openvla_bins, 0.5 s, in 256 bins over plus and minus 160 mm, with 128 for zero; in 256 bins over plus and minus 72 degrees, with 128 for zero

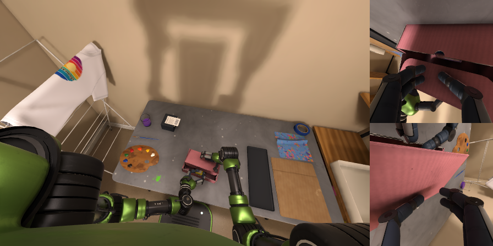R 132 228 916, -64 14 76, -69 -54 -49, 30, tips 0 -23 145, 12 24 147, -12 24 146. L 96 318 880, 66 -24 71, -73 -43 54, 24, tips 0 22 146, 12 -19 147, -12 -20 146. Base. Camera 1785, 0 -56 -83

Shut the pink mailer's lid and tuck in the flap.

127 135 131 128 128 128 74 128 126 129 128 128 128 128 128 128 125 138 129 128 128 128 57 128 128 128 128 128 128 128 128 128 128 128 128
